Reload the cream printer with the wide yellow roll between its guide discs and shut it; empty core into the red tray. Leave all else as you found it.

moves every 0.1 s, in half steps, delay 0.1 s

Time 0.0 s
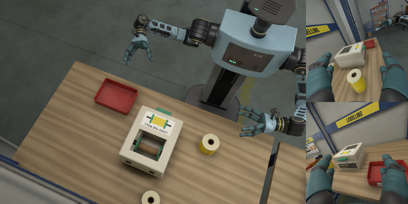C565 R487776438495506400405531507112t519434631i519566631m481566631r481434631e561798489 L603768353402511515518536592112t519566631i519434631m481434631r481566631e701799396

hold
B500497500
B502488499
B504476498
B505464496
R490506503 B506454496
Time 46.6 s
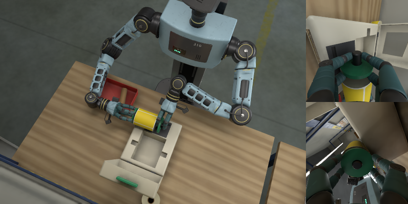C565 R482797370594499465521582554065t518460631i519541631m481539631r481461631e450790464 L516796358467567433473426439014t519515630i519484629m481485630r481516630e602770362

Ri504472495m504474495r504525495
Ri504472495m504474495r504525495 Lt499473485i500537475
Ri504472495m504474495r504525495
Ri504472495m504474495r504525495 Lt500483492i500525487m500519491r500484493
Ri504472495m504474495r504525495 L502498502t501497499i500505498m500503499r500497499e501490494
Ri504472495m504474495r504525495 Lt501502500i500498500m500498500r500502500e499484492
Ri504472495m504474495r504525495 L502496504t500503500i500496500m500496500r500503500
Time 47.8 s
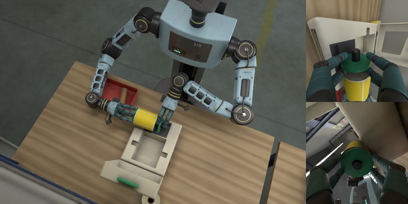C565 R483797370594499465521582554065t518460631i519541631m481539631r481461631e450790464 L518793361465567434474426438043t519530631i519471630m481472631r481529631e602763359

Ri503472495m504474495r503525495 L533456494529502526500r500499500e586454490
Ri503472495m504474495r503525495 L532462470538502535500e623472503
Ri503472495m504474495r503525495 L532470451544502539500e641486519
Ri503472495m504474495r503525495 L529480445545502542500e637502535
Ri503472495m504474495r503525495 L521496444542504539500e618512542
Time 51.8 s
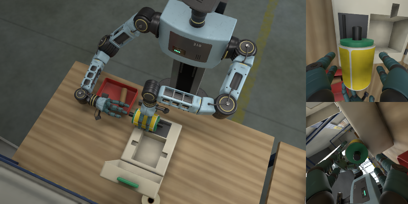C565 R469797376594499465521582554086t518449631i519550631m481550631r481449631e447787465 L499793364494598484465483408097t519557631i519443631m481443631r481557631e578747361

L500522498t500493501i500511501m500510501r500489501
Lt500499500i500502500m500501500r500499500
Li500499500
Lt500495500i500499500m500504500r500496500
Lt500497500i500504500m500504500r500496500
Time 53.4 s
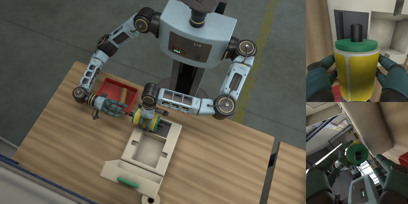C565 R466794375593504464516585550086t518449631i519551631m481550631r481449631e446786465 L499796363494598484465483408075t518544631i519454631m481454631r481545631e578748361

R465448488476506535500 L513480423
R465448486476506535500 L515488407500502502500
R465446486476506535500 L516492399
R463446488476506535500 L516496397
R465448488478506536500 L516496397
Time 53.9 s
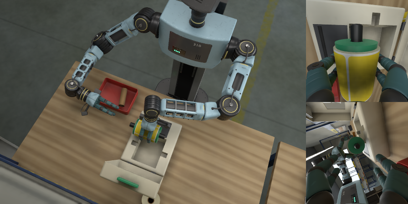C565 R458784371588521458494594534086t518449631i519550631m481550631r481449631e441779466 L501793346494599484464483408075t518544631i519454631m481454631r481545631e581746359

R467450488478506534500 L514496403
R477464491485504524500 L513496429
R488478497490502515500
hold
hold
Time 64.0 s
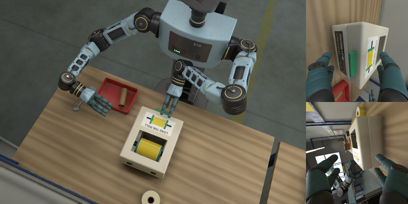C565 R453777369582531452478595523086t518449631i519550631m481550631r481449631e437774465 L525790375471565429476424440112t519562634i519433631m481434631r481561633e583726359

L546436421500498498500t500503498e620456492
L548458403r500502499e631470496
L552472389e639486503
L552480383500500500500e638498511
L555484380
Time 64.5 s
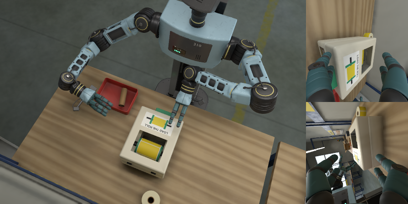C565 R453777369582531452478595523086t518449631i519550631m481550631r481449631e437775465 L533780357472565430476424439112t519566631i519433631m481433631r481566631e607718358

L553484375500500500500i500504502
L552488365i500505502m500516507
L551488359m500529515
L552490355496498502500m500539522
L552490371m500512505e555514525
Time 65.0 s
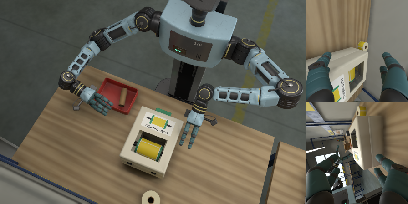C565 R453777369582531452478595523086t518449631i519550631m481550631r481449631e438774465 L544777332471568432475426437112t519566631i519434631m481430629r481566631e632721362

L555484382498498500500m500500501e544510521
L548484405m500495499e528506515
L531490439
L514496469
hold
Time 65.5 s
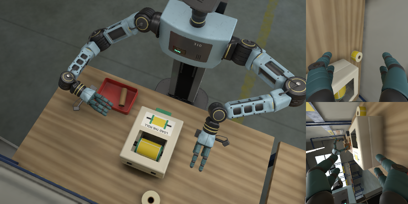C565 R453777369582531452477595523086t518449631i519550631m481550631r481449631e437774465 L553775312472567432475426437112t519566631i519434631m481434632r481566631e641723367

hold
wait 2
L502500502
hold
L502502502
hold
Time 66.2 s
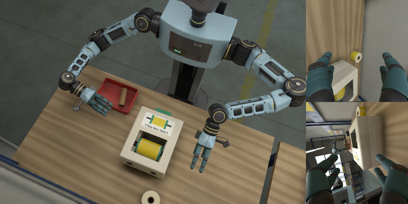C565 R453777369582531452478595523086t518449631i519550631m481550631r481449631e437775465 L553775311472567431475426438112t519566631i519434631m481434631r481566631e641723367

hold
hold
hold
hold
hold
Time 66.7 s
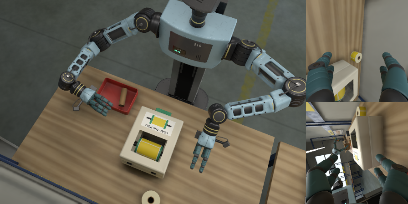C565 R453777369582531452478595523086t518449631i519550631m481550631r481449631e437775465 L553775311472567431475426438112t519566631i519434631m481434631r481566631e641723367

hold
hold
hold
hold
hold
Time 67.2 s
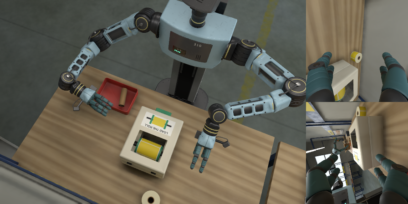C565 R453777369582531452478595523086t518449631i519550631m481550631r481449631e437775465 L553775311472567431475426438112t519566631i519434631m481434631r481566631e641723367

done
